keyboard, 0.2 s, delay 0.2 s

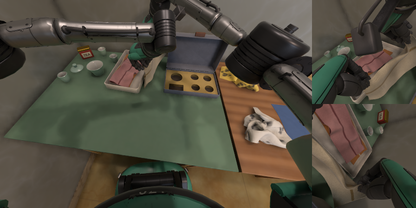R -4 283 557, 34 85 40, -93 26 24, 0, tips 16 42 125, 21 53 126, 4 50 125, -13 47 121, -28 49 109. L -37 284 383, 11 95 30, 83 8 -55, 0, tips 16 -45 123, 23 -54 127, 5 -41 122, -13 -47 121, -28 -49 109. Base. Head -4 44. Camera 421, 1 85 53, 100 -2 0

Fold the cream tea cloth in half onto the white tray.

R> a4 f14 j1 L> a3 f14 k1 l2
